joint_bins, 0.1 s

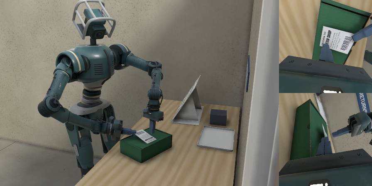R joints 46 54 -103 110 -75 -37 49, 422 -97 109, 73 65 -19, 25 0 97, 0. L joints 82 -1 -102 58 92 -71 -38, 517 -56 128, -1 -9 -100, -99 13 0, 0. Torso joints 486. Base. Camera 1322 -1225 768, -58 76 -28, 80 60 -1

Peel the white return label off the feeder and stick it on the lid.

127 127 128 126 125 127 130 0 124 123 127 121 126 130 126 1 128 128 128 128
